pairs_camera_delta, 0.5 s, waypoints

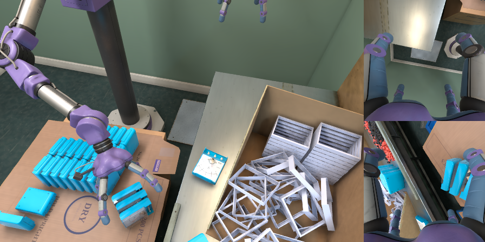R -179 257 802, 40 90 17, 32 -31 89, 195, tips 0 -124 170, 124 0 170, 0 124 170, -124 0 170. L 238 -457 960, 1 64 77, -75 52 -42, 195, tips 0 110 179, 110 0 179, 0 -110 179, -110 0 179. Camera 1615, -1 -64 -77

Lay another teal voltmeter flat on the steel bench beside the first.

R: position x=+33 y=+85 z=+39 rotation rx=+2.0 ry=-1.9 rz=+0.9 thumb thumb_x=+0 thumb_y=+0 thumb_z=+0 index index_x=+0 index_y=-1 index_z=+0 middle middle_x=+0 middle_y=+0 middle_z=+0 ring ring_x=+0 ring_y=+0 ring_z=+0 | L: position x=+0 y=+0 z=+0
